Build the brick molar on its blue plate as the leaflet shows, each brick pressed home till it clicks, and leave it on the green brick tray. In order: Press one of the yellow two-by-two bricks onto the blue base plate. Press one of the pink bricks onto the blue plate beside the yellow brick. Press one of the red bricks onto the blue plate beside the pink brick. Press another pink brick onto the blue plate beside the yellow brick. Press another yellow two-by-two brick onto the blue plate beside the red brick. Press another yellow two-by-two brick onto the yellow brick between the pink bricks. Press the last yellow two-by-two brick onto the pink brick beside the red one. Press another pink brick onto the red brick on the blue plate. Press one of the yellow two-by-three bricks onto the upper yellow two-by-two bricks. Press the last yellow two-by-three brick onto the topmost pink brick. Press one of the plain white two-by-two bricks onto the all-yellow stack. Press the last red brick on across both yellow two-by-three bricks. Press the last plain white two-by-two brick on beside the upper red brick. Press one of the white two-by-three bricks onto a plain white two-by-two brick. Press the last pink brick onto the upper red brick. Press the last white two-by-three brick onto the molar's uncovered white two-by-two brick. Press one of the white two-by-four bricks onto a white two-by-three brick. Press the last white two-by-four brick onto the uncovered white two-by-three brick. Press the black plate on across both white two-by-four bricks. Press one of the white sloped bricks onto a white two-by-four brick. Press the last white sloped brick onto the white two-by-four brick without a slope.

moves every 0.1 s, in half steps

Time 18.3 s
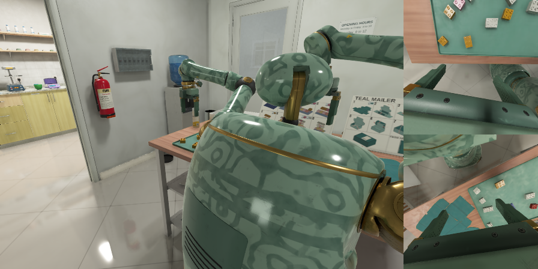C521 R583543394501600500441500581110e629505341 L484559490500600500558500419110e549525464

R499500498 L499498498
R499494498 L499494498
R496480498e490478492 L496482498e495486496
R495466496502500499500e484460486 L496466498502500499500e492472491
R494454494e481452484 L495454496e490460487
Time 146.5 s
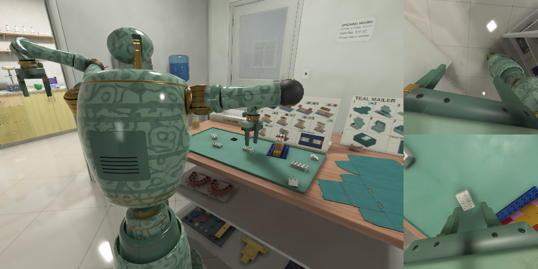C521 R563601484500600501586499551048e575524415 L297532490500600500600500491110e361501513

R475516506500468500500
R483512503500474500500
R491506501500486500500
hold
hold
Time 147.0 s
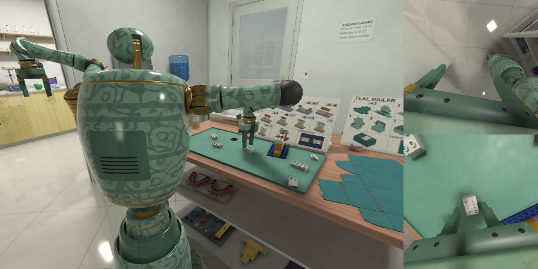C521 R560604485500600501577499564048e575525417 L297532490500600500600500491110e361501513

R502512499
R503526498
R502526496
R501518497
R500510500
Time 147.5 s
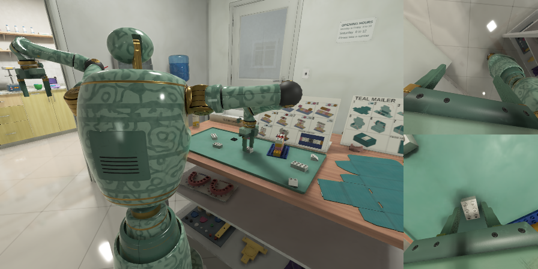C521 R560609485500600501577499564048e576526419 L297532490500600500600500491110e361501513

hold
hold
R499498498500500500460
R499498498500500500460
R500500500500500500469
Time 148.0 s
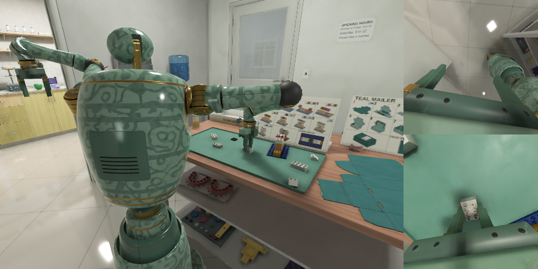C521 R560609485500600501577499564030e576526419 L297532490500600500600500491110e361501513

hold
R502496499
R502478499
R500460500
R508458502501510502500
R520464502501522502500
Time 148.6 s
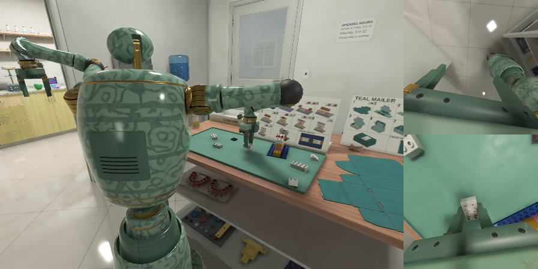C521 R561602485500600501579499561030e575524417 L297532490500600500600500491110e361501513

R534470502500532500500
R545474505499536498500e499504494
R551474506500536500500
R552474508500536500500
R554472507499538498500
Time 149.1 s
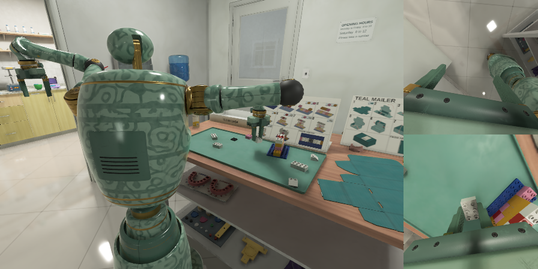C521 R574595487499600501595500532030e575524415 L297532490500600500600500491110e361501513

R552472508501538497500
R552474508502536499500
R553474505500536500500
R553472505500536500500
R554474507499538498500
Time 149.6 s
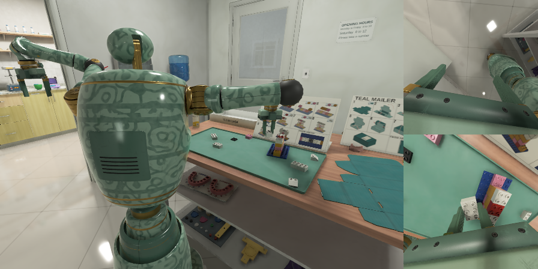C521 R587588488499600501600501500030e575524417 L297532490500600500600500491110e361501513

R554482507499536498500
R555490508502536499500
R554494507502538499500
R548498505501536497500
R535500504499530498500
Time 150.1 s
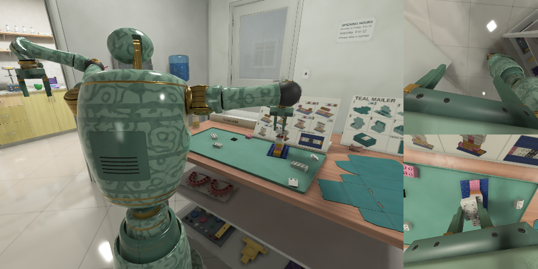C521 R602585490500600501594501465030e576526422 L298532490500600500600500491110e361501513

R525500503500526500500
R513504502502516499500
R502510499
hold
hold
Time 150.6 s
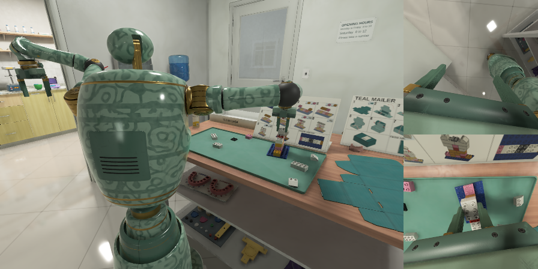C521 R606586491500600501587501450030e577527424 L297532490500600500600500491110e361501513

hold
R502502499
R500504500
R500508500
R500512500
R499518498
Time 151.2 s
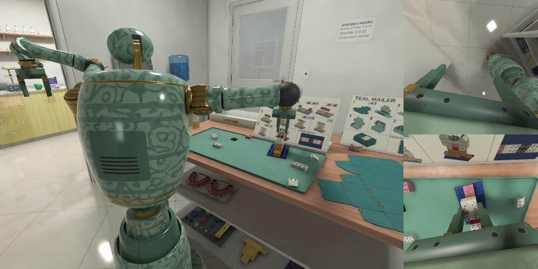C521 R606588491500600501587500450030e577527424 L297532490500600500600500491110e361501513

R499526498
R500524500498500501500
hold
hold
hold
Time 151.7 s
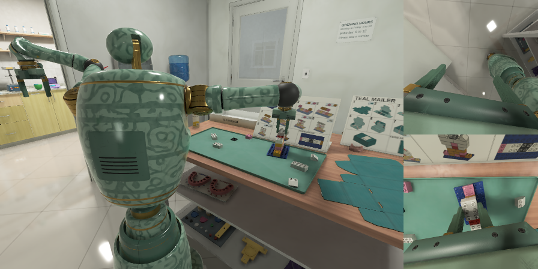C521 R606589491500600501587500450030e577527425 L297532490500600500600500491110e361501513

R500512500
R500502500500500500518
R499498498
hold
hold
